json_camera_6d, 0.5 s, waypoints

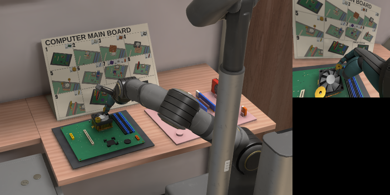R -141 39 1633, -50 69 52, 18 -50 84, 4, tips 6 28 103, 15 50 106, 5 38 53. Base. Camera 1831, 1 -85 -52
{"arm": {"position": [-0.141, 0.039, 1.633], "rotation": [-0.845, -0.519, -0.125, 0.185, -0.504, 0.844], "gripper": 0.004, "thumb": [0.006, 0.028, 0.103], "index": [0.015, 0.050, 0.106], "middle": [0.005, 0.038, 0.053]}, "base": [0.000, 0.000, 0.000]}

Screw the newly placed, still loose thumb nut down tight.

{"arm": {"position": [-0.140, 0.039, 1.633], "rotation": [-0.777, -0.627, 0.053, 0.430, -0.467, 0.773], "gripper": 0.000, "thumb": [0.024, 0.060, 0.086], "index": [0.021, 0.016, 0.085], "middle": [0.005, 0.038, 0.053]}, "base": [0.000, 0.000, 0.000]}
